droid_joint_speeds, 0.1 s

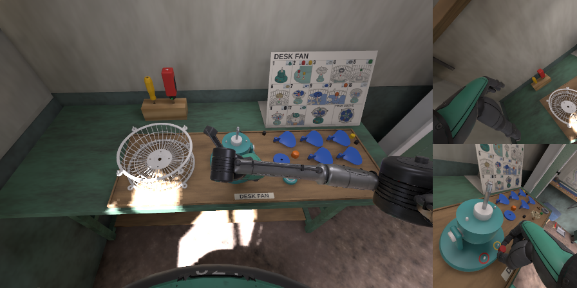R joints 55 28 -88 107 23 -109 145, 410 -81 902, 20 10 -98, 44 -90 0, 6, tips 16 32 124, 15 60 126, 7 44 67, -10 42 59, -21 40 54. L joints 115 51 -47 69 69 -115 10, 460 391 1487, 1 0 -100, -100 0 -1, 96, tips 15 12 123, 21 -106 124, 4 -106 125, -13 -107 122, -28 -104 102. Torso joints 372. Base. Head 0 49. Camera 88 0 1426, 64 0 -77, 0 -100 0

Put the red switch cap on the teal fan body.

[-0.05, -0.51, 0.12, -0.57, 0.12, -0.26, 0.44, 1.00, 0.000, 0.000, 0.000, 0.000, 0.000, 0.000, 0.000, 0.000, 0.000, 0.000, 0.000, 0.000, 0.000, 0.000, 0.000, -0.01, 0.00, 0.00, 0.02, 0.00, 0.00, 0.01, 0.00, 0.000, 0.000, 0.000, 0.000, 0.000, 0.000, 0.000, 0.000, 0.000, 0.000, 0.000, 0.000, 0.000, 0.000, 0.000, 0.003, 0.000, 0.000, 0.00, 0.00, 0.00]
